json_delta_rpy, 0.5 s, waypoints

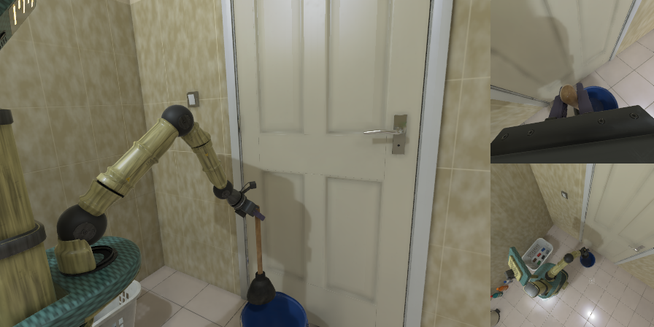R 646 -203 687, 65 -31 -69, -43 -90 0, 18. Camera -251 -737 1143, 82 54 -21, 54 -84 -5

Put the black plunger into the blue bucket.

{"arm": {"position": {"x": -23.5, "y": -74.1, "z": 1.2}, "rotation": {"roll": -0.2, "pitch": 0.0, "yaw": -3.8}, "grip": 0.00}}
